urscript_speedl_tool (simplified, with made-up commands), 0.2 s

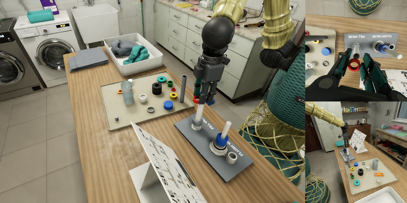R 179 409 479, 0 100 0, 22 0 -97, 34. Camera 612, -2 67 74, 100 3 0

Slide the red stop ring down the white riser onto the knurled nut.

speedl(in_tool([0.067, 0.004, 0.019, 0.00, 0.00, 0.00]), a=5)
rq_move(255)
